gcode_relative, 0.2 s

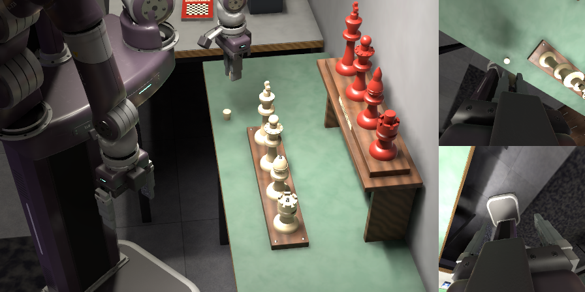R 315 -152 202, 0 0 -100, 0 -100 0, 94. L 157 372 160, 0 2 -100, 93 -36 0, 17. Base. Camera 1049 -726 1163, -49 57 -66, 77 64 -2

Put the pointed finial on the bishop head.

T1 G91 G1 X0.0 Y-0.4 Z-0.1
T2 G91 G1 X32.6 Y-30.4 Z9.8 A0.1 B-0.2 C9.1 S11.1
